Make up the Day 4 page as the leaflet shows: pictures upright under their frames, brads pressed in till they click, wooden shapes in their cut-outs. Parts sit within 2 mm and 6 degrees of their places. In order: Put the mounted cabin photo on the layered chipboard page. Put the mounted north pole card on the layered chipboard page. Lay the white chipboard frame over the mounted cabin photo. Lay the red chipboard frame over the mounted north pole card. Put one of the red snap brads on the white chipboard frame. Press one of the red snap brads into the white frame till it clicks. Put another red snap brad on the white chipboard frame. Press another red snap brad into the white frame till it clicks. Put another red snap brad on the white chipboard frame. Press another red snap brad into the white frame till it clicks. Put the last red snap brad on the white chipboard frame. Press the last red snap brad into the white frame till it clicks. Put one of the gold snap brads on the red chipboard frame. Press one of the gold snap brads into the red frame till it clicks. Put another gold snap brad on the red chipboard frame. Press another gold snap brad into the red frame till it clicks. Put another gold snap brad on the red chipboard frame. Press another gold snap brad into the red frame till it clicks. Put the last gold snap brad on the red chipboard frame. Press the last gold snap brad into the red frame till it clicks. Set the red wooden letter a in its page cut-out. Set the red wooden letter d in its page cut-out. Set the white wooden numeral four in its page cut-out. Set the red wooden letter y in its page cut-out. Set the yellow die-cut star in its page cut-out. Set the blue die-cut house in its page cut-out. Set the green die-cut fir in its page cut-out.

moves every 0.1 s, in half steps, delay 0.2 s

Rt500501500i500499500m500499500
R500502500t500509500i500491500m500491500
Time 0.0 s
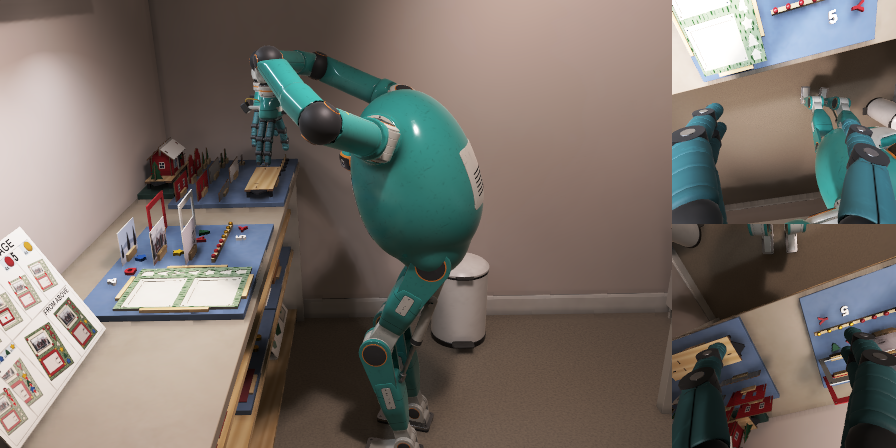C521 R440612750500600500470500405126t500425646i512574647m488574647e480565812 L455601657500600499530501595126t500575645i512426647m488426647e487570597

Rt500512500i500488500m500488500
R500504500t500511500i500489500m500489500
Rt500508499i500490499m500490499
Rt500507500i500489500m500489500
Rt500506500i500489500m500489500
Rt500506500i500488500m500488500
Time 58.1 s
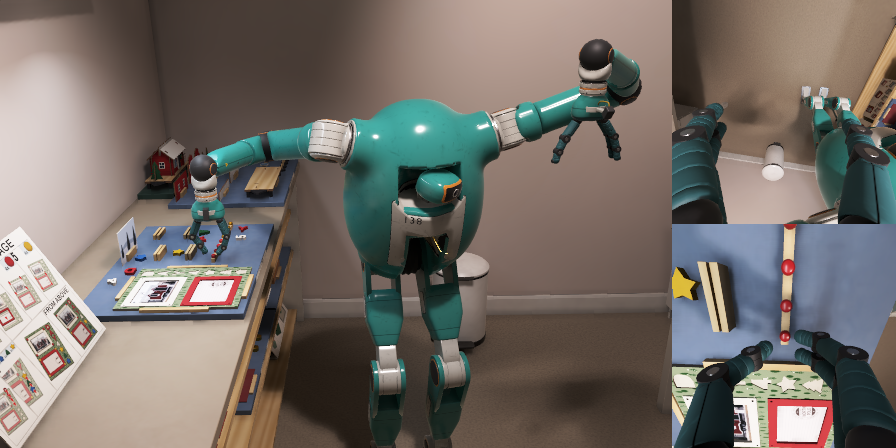C521 R406671664500600501600500507022t500480645i512519647m488519647e442614728 L646601625501600500401501486126t500575645i512426647m488426647e687570680

Ri500498500
Rt500504499i500496499m500497499
Rt500500501i500500501m500500501
Rt500503501i500497500m500500501
Rt500506499i500493497m500501500
Ri500493498
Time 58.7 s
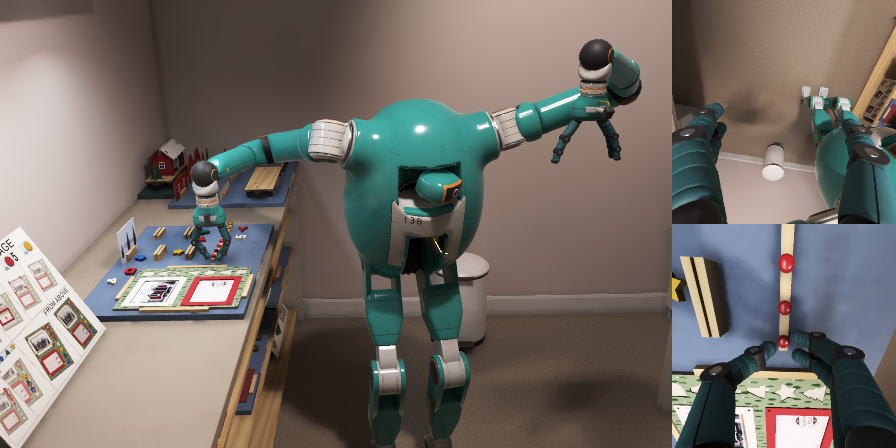C521 R406674664500600501600500507015t500483644i512515646m488516646e443616728 L646601625501600500401501486126t500575645i512426647m488426647e687570680

Rt500507498i500493498
Rt500507498i500494497
hold
Rt500505499i500493497
hold
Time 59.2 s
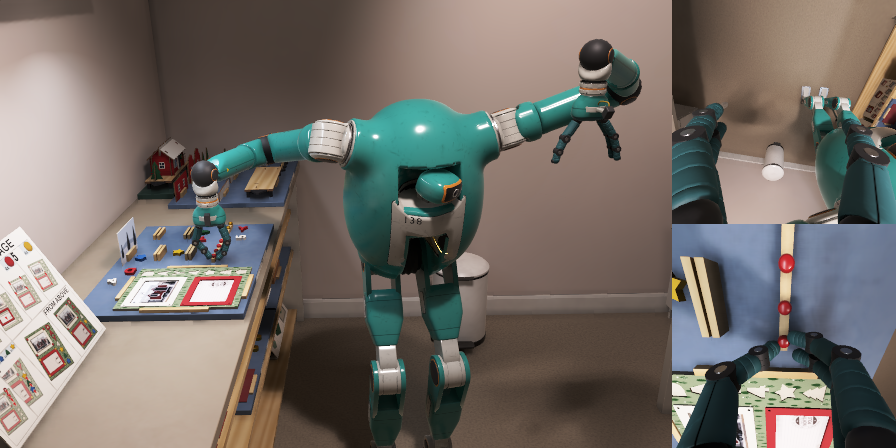C521 R406674664500600501600500507009t500488645i512512645m488517646e443616728 L646601625501600500401501486126t500575645i512426647m488426647e687570680

R500500500
hold
hold
R500490500
R498478499
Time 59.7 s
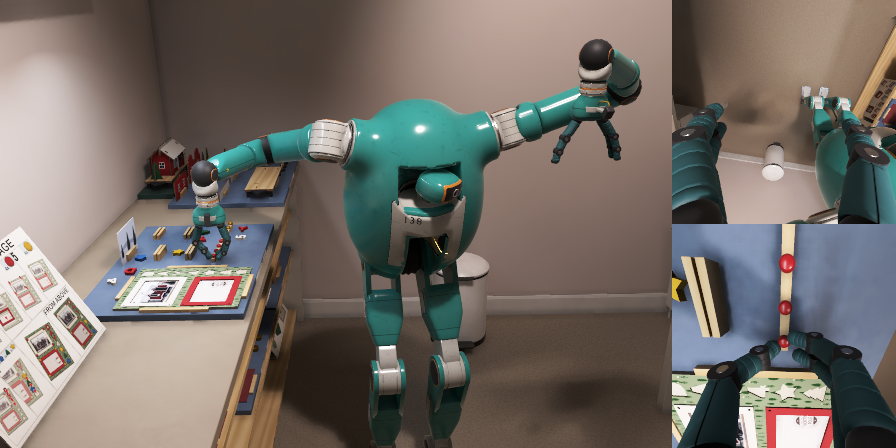C521 R406674664500600501600500507009t500488645i512512645m488517646e443616728 L646601625501600500401501486126t500575645i512426647m488426647e687570680

R497464495
R490458484
R473472457
R455490429
R448500416
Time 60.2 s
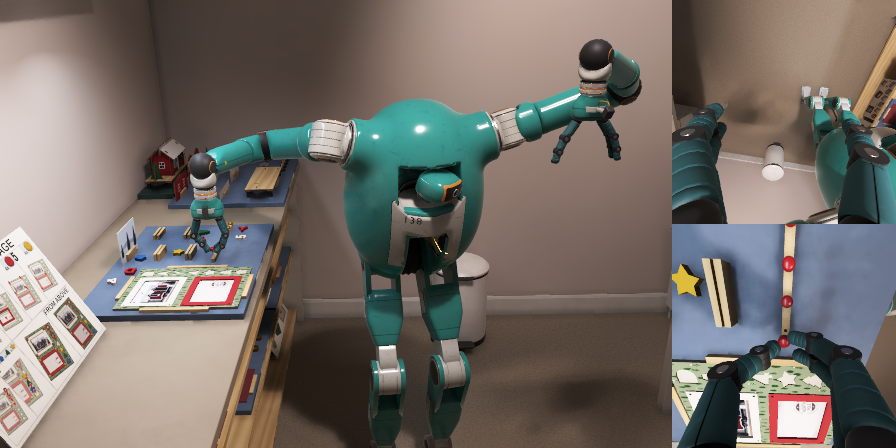C521 R405667663500600501600500507009t500488645i512512645m488517646e441613728 L646601625501600500401501486126t500575645i512426647m488426647e687570680

R447502413
R448500416
R449500417
R449502417
R448502416
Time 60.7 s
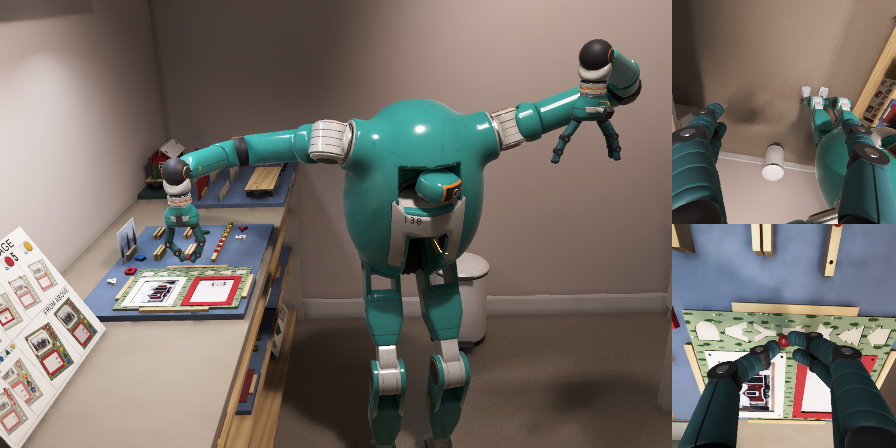C521 R392666641501600502600499507009t500488645i512512645m488517646e423612708 L646601625501600500401501486126t500575645i512426647m488426647e687570680

R448502416
R449500414
R447500413
R448502416
R449504414e492494393
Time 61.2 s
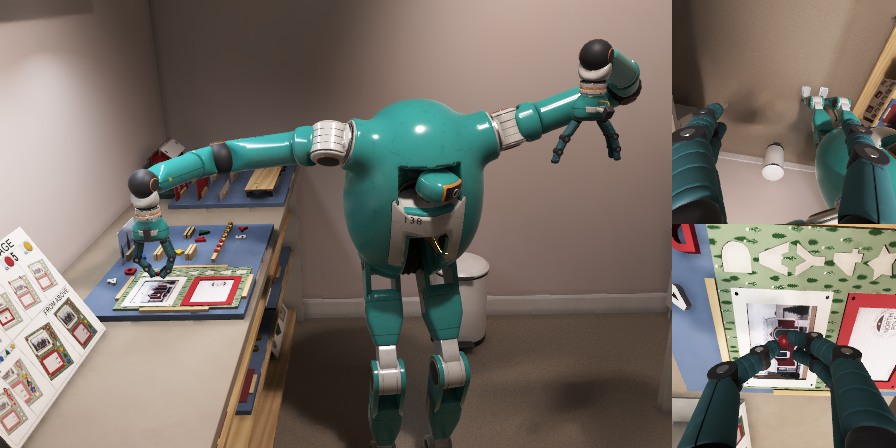C521 R377667619501600502600499507009t500488645i512512645m488517646e413610683 L646601625501600500401501486126t500575645i512426647m488426647e687570680

R452504419e498494389
R463512441e504502416
R475518464
R489520485
hold
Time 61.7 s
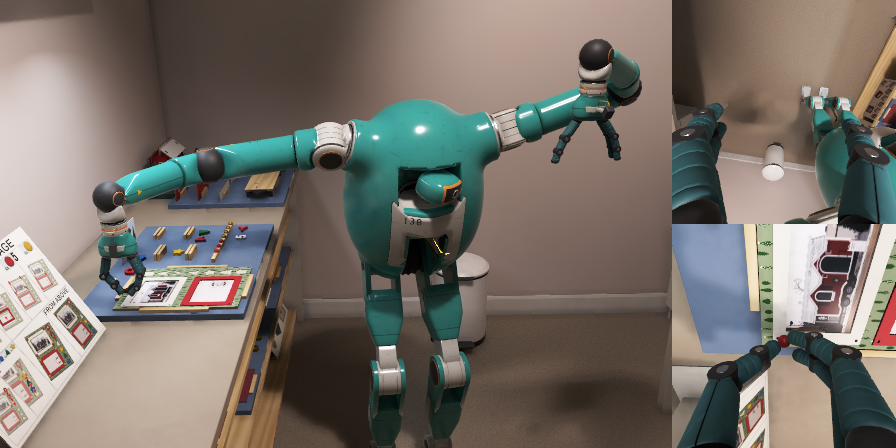C521 R364668598501600501600499507009t500488645i512512645m488517646e411608656 L646601625501600500401501486126t500575645i512426647m488426647e687571680

hold
hold
hold
hold
R501502498
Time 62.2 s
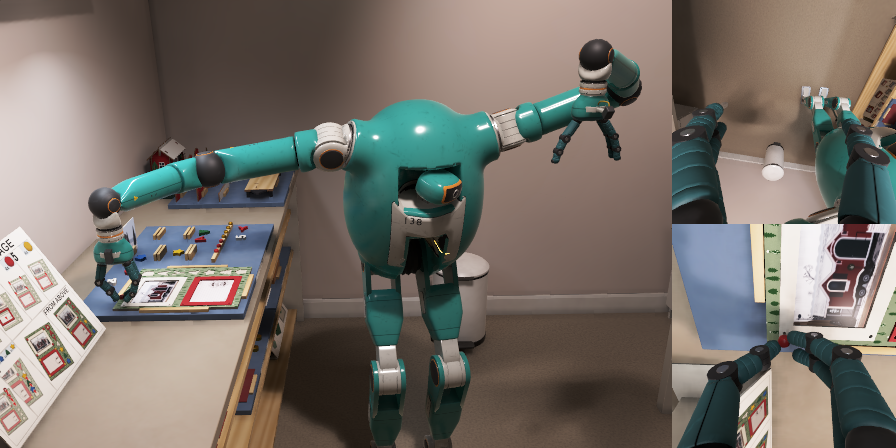C521 R363670596500600501600500507009t500488645i512512645m488517646e411610652 L646601625501600500401501486126t500575645i512426647m488426647e687571680

hold
R500502500
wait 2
R500508500
R499516502498500499500
R499518502
R500514500
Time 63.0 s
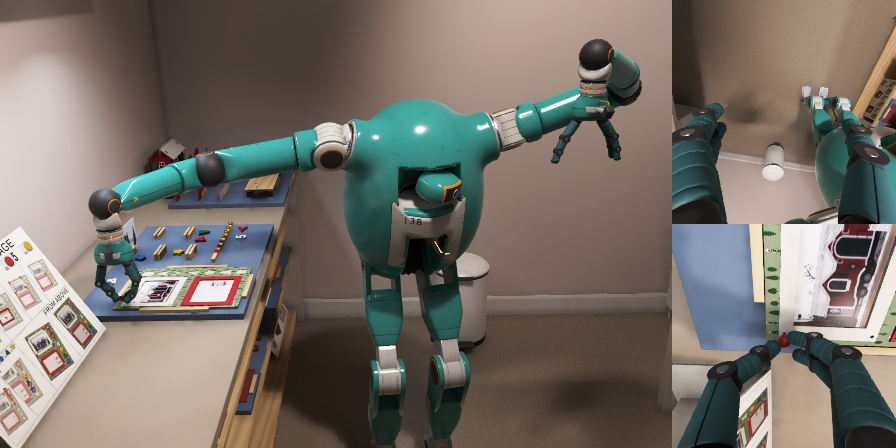C521 R363671596500600501600500507009t500488645i512512645m488517646e411610652 L646601625501600500401501486126t500575645i512426647m488426647e687571680

hold
hold
hold
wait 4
Rt500502499i500496499
Rt500499500i500499500
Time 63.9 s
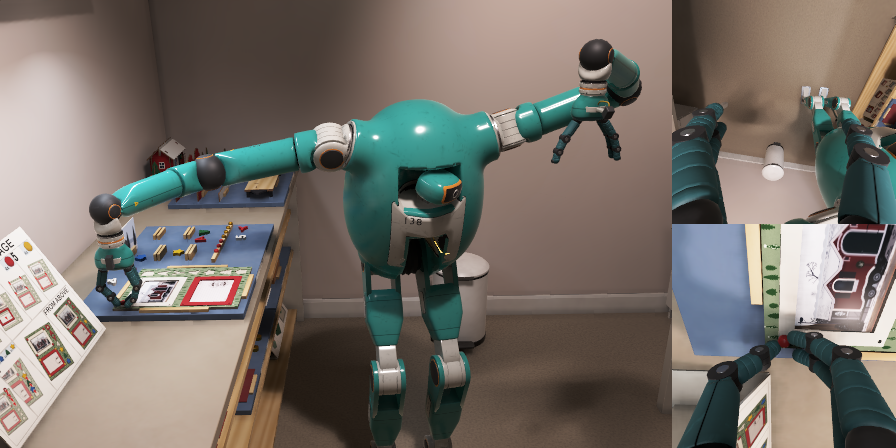C521 R363674596500600500600500507009t500488645i512512645m488517646e411612652 L646601625501600500401501486126t500575645i512426647m488426647e687571680

Rt500498500i500502500m500502500
Rt500497500i500503500m500503500
Rt500497500i500504500m500505500
Rt500496500i500504500m500503500
Rt500495500m500501500
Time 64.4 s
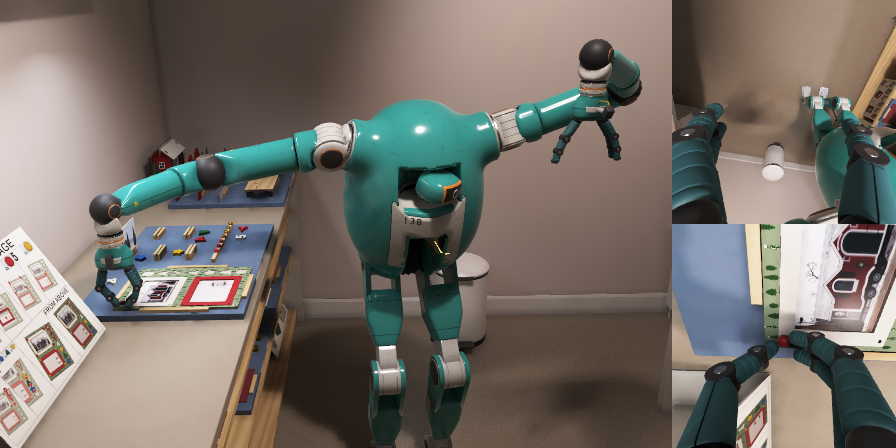C521 R363674596500600500600500507015t500484645i512515645m488519646e411611652 L646601625501600500401501486126t500575645i512426647m488426647e687571680

Ri500503501m500499501
Rt500497500i500503501
hold
R500496500
R500488500i500502501
R506484502
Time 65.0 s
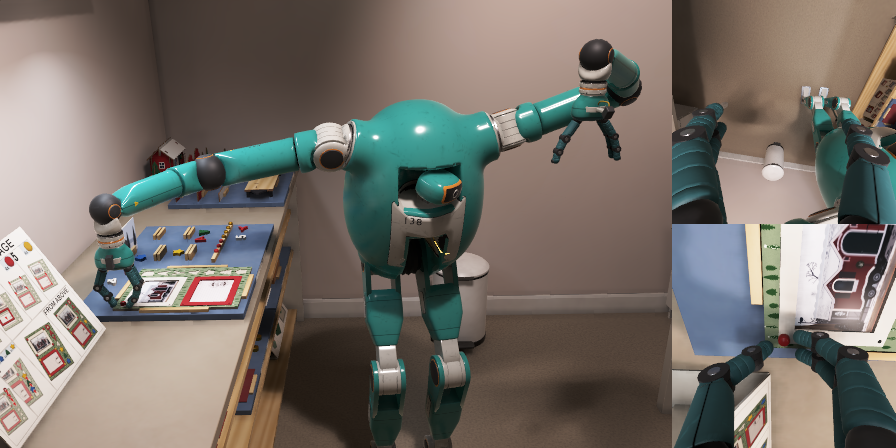C521 R363674596500600500600500507023t500479646i512518646m488520647e411611652 L646601625501600500401501486126t500575645i512426647m488426647e687571680

R518482507
R525488510
R526496509
R519506505
R509514502
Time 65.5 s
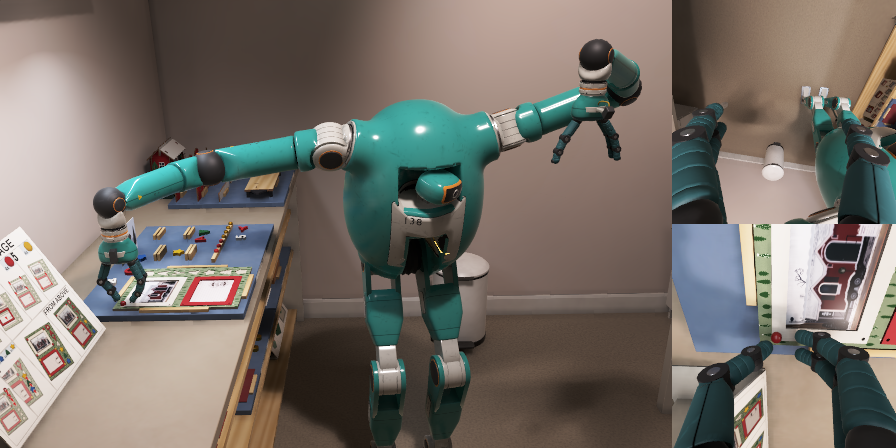C521 R366670597500600501600500507024t500479646i512520647m488520647e411609657 L646601625501600500401501486126t500575645i512426647m488426647e687571680

R502516501
R502514501
R502516501
hold
hold
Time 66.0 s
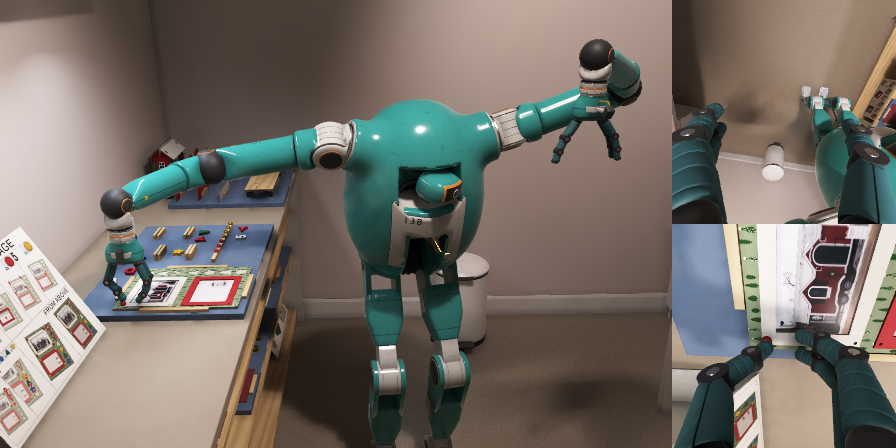C521 R368672598499600500600501506023t500479645i512520647m488520647e411610659 L646601625500600500401500486126t500575645i512426647m488426647e687571680

Rt500499501
hold
R502516501
R500518500t500498502
hold
R502518501
hold
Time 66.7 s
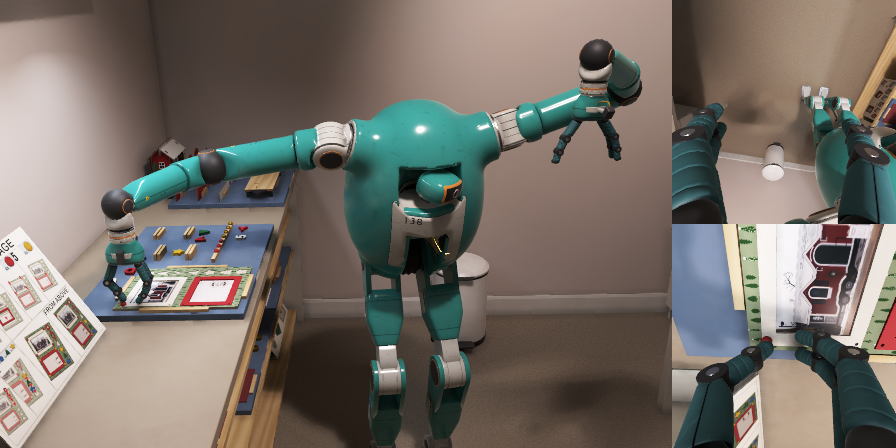C521 R368672598499600500600501506023t500480645i512520647m488520647e411610659 L646601625500600500401500486126t500575645i512426647m488426647e687571680

Rt500497502
R502514504
R507492511
R514474530t500497502
R532476568t500499500
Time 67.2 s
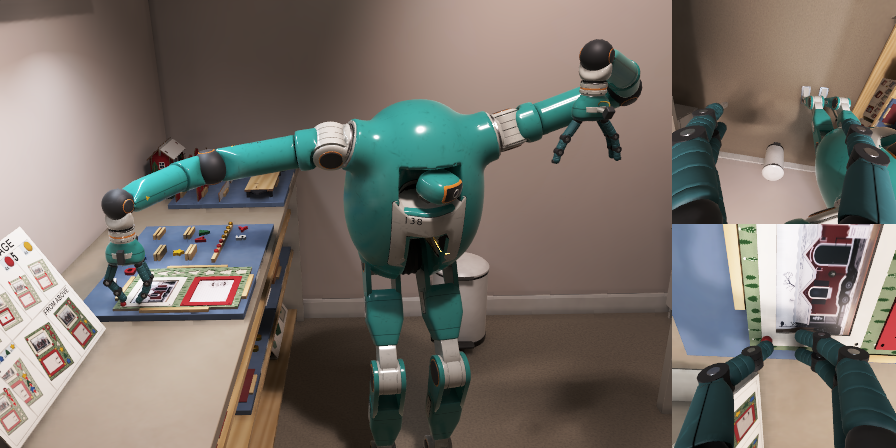C521 R368672598499600500600501506023t500479645i512520647m488520647e411610660 L646601625500600500401500486126t500575645i512426647m488426647e687571680

R552490604t500502499e512514621
R559498623
R559498623
R558500622
R559500621
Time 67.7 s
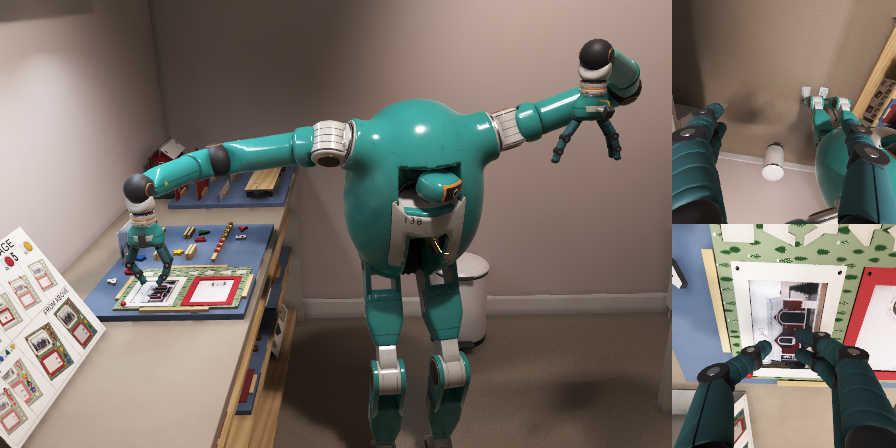C521 R380668621500600500600500507024t500478646i512520647m488520647e415611691 L646601625500600500401501486126t500575645i512426647m488426647e687570680

R560502622
R560502622
R559502621e587502605
R555500612e592526586
R543502590e580526563
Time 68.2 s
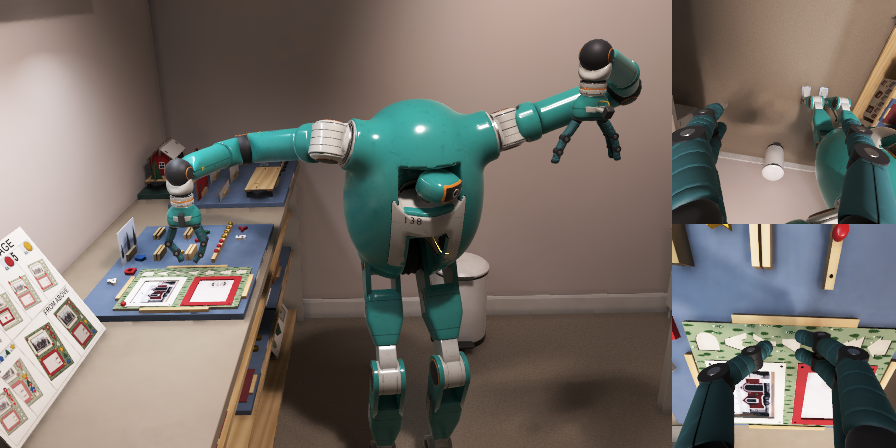C521 R395668651500600500600500507024t500479646i512520647m488520647e430611717 L646601625501600500401501486126t500575645i512426647m488426647e687570680

R532502562e557510541
R520502539
R511500524
hold
R500500503
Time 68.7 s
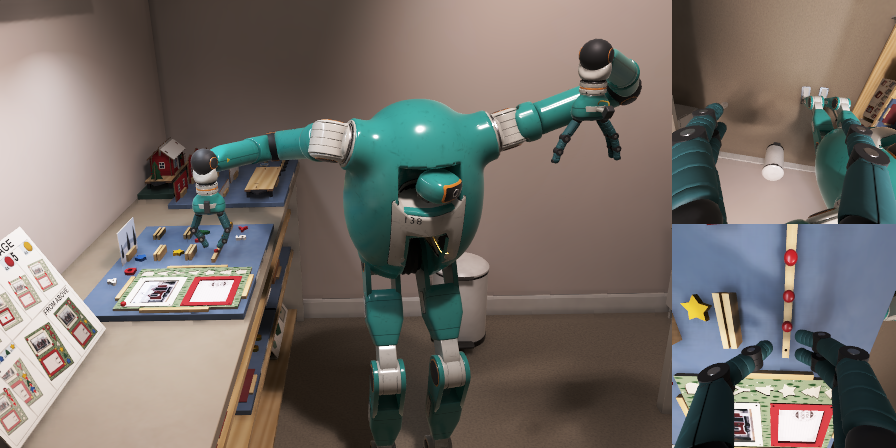C521 R406668672500600500600500507024t500479646i512520647m488520647e448615733 L646601625501600500401501486126t500575645i512426647m488426647e687570680

hold
hold
R501514498t500502500i500499500m500499500
R501526498502502501500t500505498i500496499m500496499
R500530500t500503500i500497500m500497500
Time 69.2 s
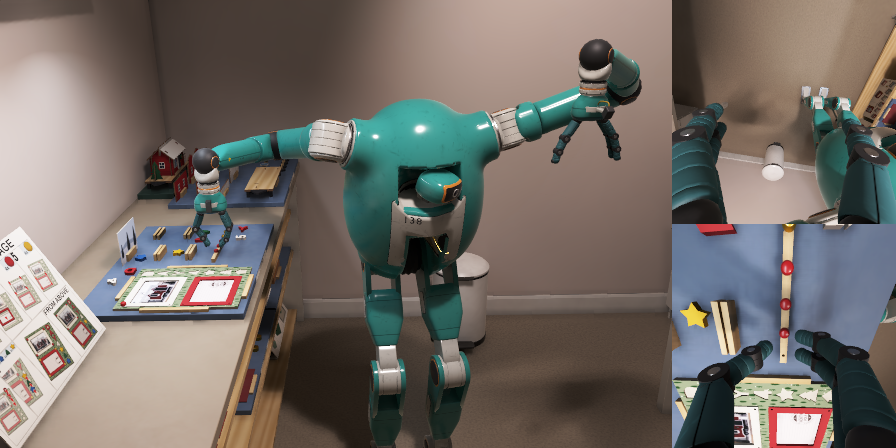C521 R406668673501600500600499507024t500479646i512520647m488520647e450614733 L646601625501600500401501486126t500575645i512426647m488426647e687570680

R500524500t500504499i500497499m500497499
R502516501t500499500i500500501m500501500
Rt500499500i500499500m500501500
R500500500i500500501m500501500
Ri500500499
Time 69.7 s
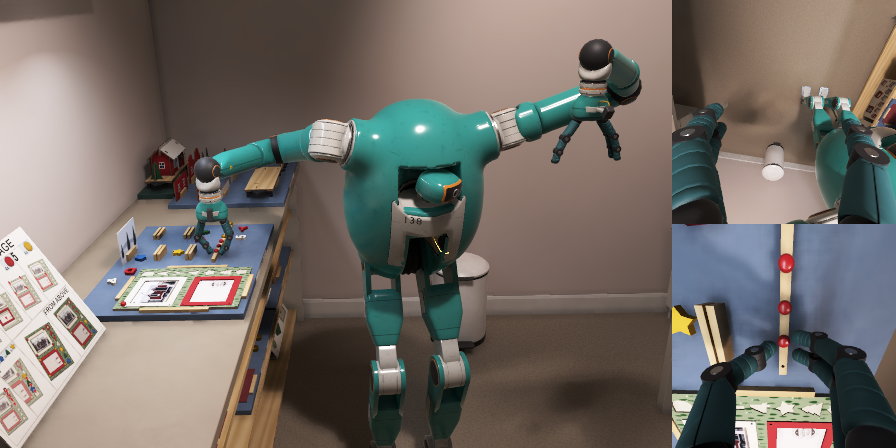C521 R407674673500600501600500506017t500483645i512517647m488517646e450617733 L646601625501600500401501486126t500575645i512426647m488426647e687570680

Rt500503501i500497500
Rt500506499i500493498
Rt500507499i500493498
Rt500508498i500493498
Rt500507498i500493497
Rt500507498
hold
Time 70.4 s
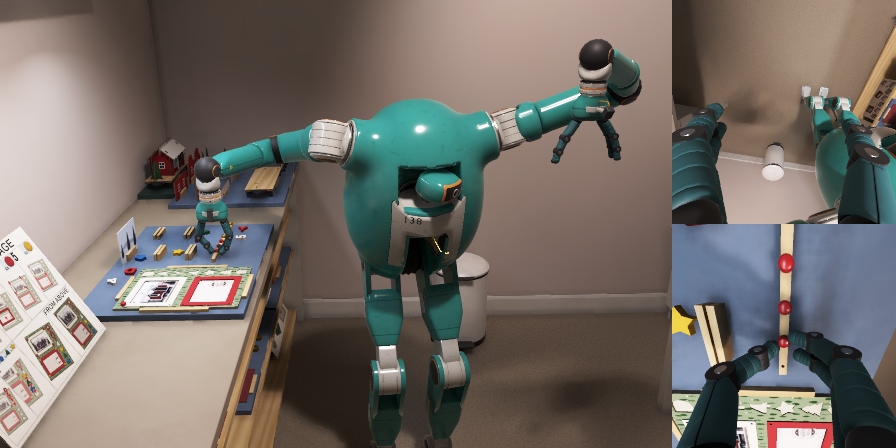C521 R406674673500600501600500506010t500487645i512512646m488517646e450617733 L646601625501600500401501486126t500575645i512426647m488426647e687570680

hold
hold
Rt500505498
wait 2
R500490500
R500478497
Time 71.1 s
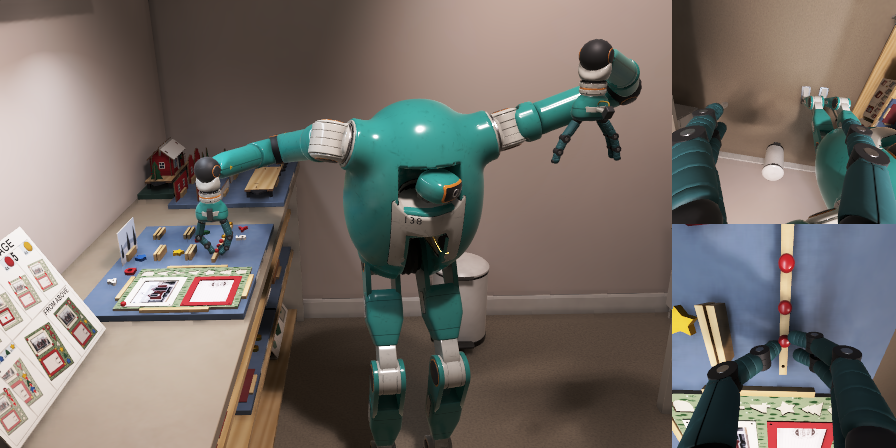C521 R406674673500600501600500506009t500488645i512512646m488517646e450617733 L646601625501600500401501486126t500575645i512426647m488426647e687570680

R499464489
R496456473
R488470439
R481490407498500499500
R478500391
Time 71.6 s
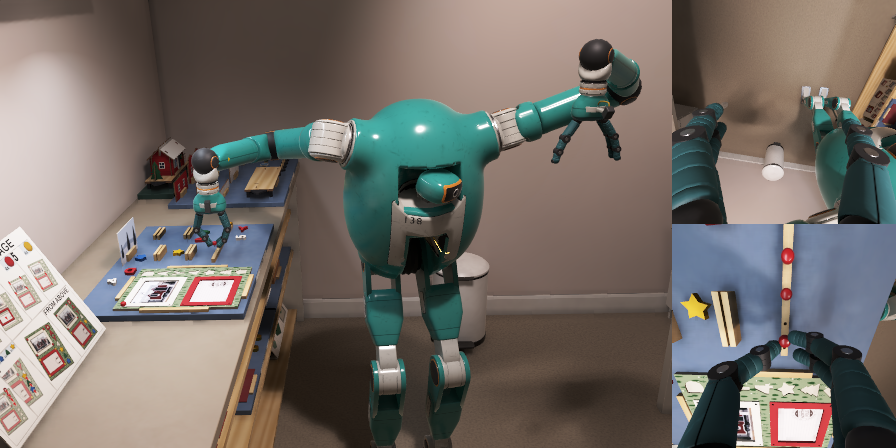C521 R406666669500600501600500506009t500488645i512512646m488517646e447614732 L646601625501600500401501486126t500575645i512426647m488426647e687570680

R479502390
R481500391
R481500391
R481500391
R481502391e453504402
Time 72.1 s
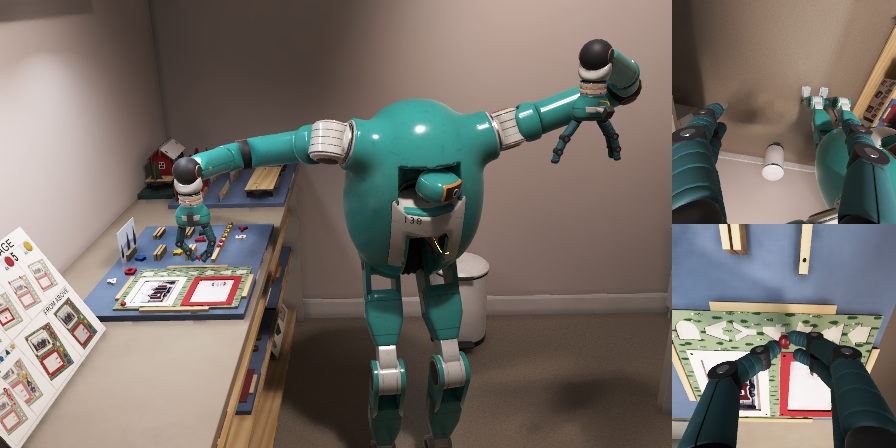C521 R400666640501600501600499506009t500488645i512512646m488517646e427615712 L646601625501600500401501486126t500575645i512426647m488426647e687570680

R481502391e460504400
R481500391
R479498393
R481502397
R485512418
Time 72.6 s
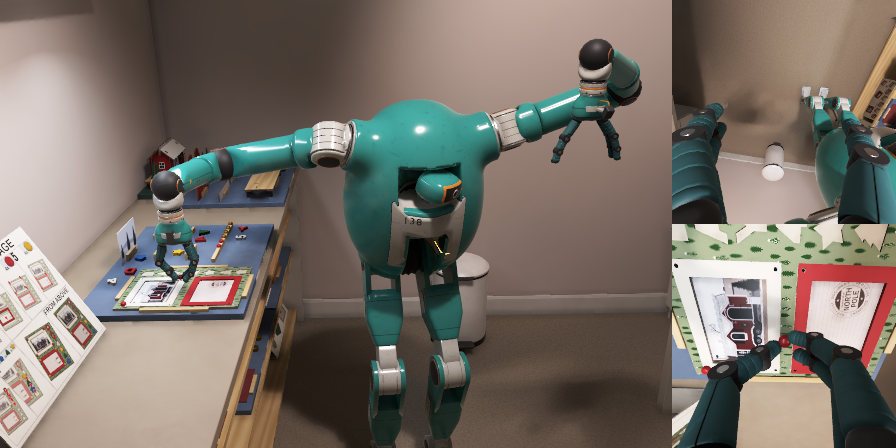C521 R394666611501600501600499506009t500488645i512512646m488517646e414615685 L646601625501600500401501486126t500575645i512426647m488426647e687571680

R491522448
R495518478
hold
hold
R500500500
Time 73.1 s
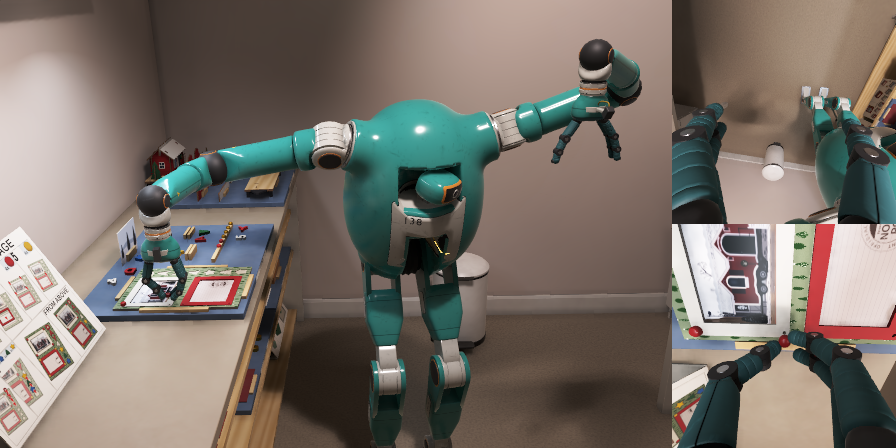C521 R391670596500600501600500506009t500488645i512512646m488517646e411613667 L646601625501600500401501486126t500575645i512426647m488426647e687571680

R500502500
R500510500500498500500
R500518500
R500520500
R500516500
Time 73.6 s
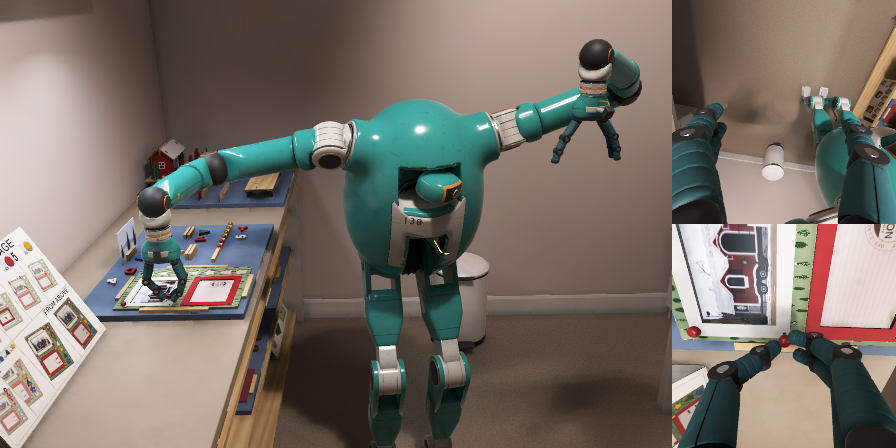C521 R391671596500600501600500507009t500488645i512512646m488517646e411613667 L646601625501600500401501486126t500575645i512426647m488426647e687571680

R500510500
hold
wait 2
Rt500503499i500496499
Rt500501500i500499500
Rt500498500i500502500m500502500
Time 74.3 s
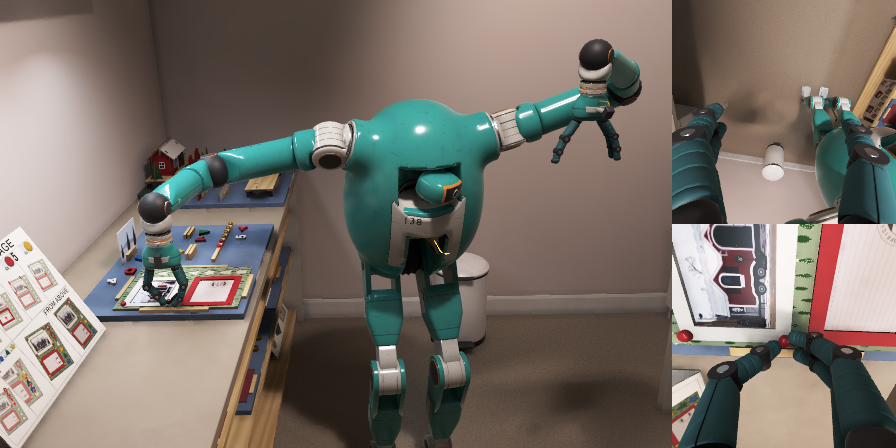C521 R391674596500600501600500507009t500488645i512512646m488517646e411615667 L646601625501600500401501486126t500575645i512426647m488426647e687571680

Rt500497500i500503500m500503500
Rt500496500i500504500m500505500
Rt500496500i500504500
Ri500502500m500501500
Rm500498500
